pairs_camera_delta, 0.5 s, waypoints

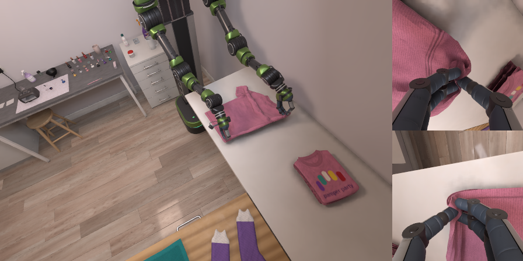R 185 40 1088, 29 75 59, -30 -52 80, 0, tips 0 -7 144, 12 5 146, -12 4 147. L 528 -104 1060, 32 80 50, 60 24 -76, 0, tips 0 8 145, 12 -3 146, -12 -5 147. Base. Camera 1009, -15 -53 -83

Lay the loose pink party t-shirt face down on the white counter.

R: position x=+3 y=+5 z=+0 rotation rx=+0.3 ry=-0.3 rz=+0.2 grip=+1 thumb thumb_x=+0 thumb_y=+32 thumb_z=-22 index index_x=+0 index_y=-25 index_z=-15 middle middle_x=+0 middle_y=-27 middle_z=-17 | L: position x=+5 y=+10 z=+1 rotation rx=-0.5 ry=+0.3 rz=-0.1 thumb thumb_x=+0 thumb_y=-33 thumb_z=-23 index index_x=+0 index_y=+25 index_z=-16 middle middle_x=+0 middle_y=+26 middle_z=-16 | base forward=+0 left=+0 turn_left=+0.0
